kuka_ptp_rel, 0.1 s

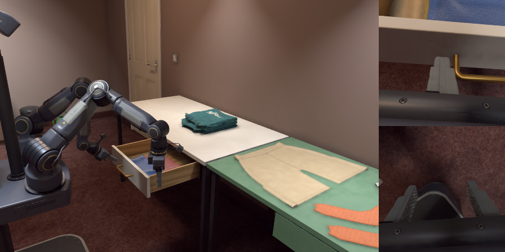R joints -21 55 -84 87 -134 -69 148, 463 -430 862, 0 0 -100, -50 -87 0, 70. L joints -36 66 -29 131 14 -53 12, 466 126 721, 76 0 -65, 0 -100 0, 0. Torso joints 433. Base. Camera -54 -1399 1491, 53 78 -33, 83 -56 2

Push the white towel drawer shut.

L: PTP_REL {A1 0.09, A2 -0.09, A3 -0.09, A4 -0.61, A5 -0.06, A6 0.63, A7 -0.17}
L: GRIP(0.4)
